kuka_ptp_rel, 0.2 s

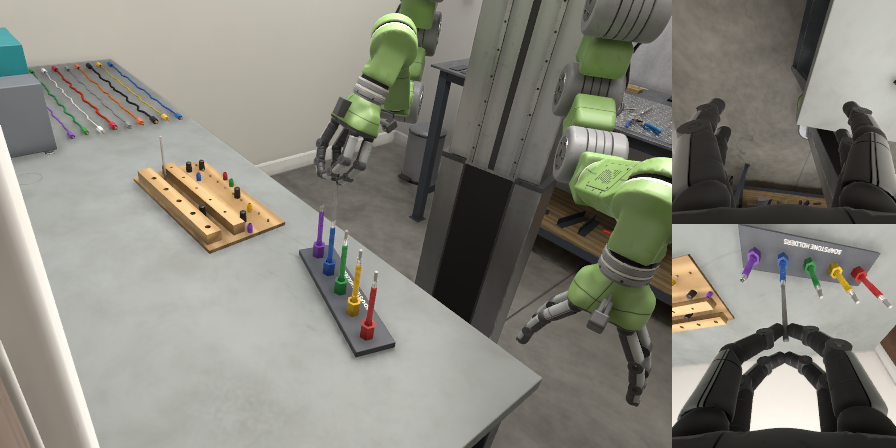R joints -25 -35 62 105 103 147 63, 421 -117 256, 40 -13 -91, 30 95 0, 1, tips 19 -6 147, 18 10 147, -18 6 145, -18 -5 145. L joints 26 -16 71 56 122 145 -174, 452 376 176, 0 0 -100, 0 -100 0, 126, tips 18 74 147, 18 -74 147, -18 -74 147, -18 74 147. Torso joints 842. Base. Camera 1054 394 670, -67 -51 -54, -65 76 8

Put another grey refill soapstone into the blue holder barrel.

R: PTP_REL {A1 0.19, A2 1.87, A3 -6.88, A4 2.81, A5 3.87, A6 -4.55, A7 4.12}
R: GRIP(0.0)
